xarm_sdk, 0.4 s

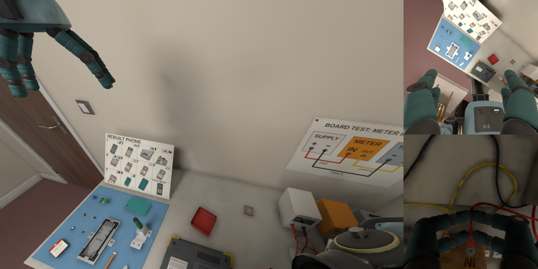R 76 -583 849, -4 -7 -100, 52 85 -8, 0, tips 19 -5 107, 19 6 107, -19 10 108, -19 -11 108. L 472 121 1464, 0 0 -100, 0 -100 0, 112, tips 19 66 131, 19 -66 131, -19 -66 131, -19 66 131. Base. Camera 134 -31 1543, 75 -27 -61, -34 -94 0
right.set_servo_cartesian([76.0, -583.5, 849.2, -175.5, -0.1, 148.5])
right.set_gripper_position(0)
right.move_thumb(18.6, -5.3, 107.4)
right.move_index(18.6, 5.8, 107.4)
right.move_middle(-18.6, 10.3, 107.7)
right.move_ring(-18.6, -10.6, 107.7)
left.set_servo_cartesian([471.8, 120.7, 1463.8, -179.9, 0.0, 0.0])
left.set_gripper_position(850)
left.move_thumb(18.6, 66.1, 131.0)
left.move_index(18.6, -66.1, 131.0)
left.move_middle(-18.6, -66.1, 131.0)
left.move_ring(-18.6, 66.1, 131.0)
base.move(0.0, 0.0, 0.0)

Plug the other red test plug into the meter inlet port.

right.set_servo_cartesian([86.1, -589.4, 844.1, -175.5, -0.1, 148.6])
right.set_gripper_position(3)
right.move_thumb(18.6, 1.9, 101.6)
right.move_index(18.6, -5.2, 98.4)
right.move_middle(-18.6, -1.5, 99.1)
right.move_ring(-18.6, 1.4, 99.1)
left.set_servo_cartesian([471.9, 120.5, 1463.9, -180.0, 0.1, 0.0])
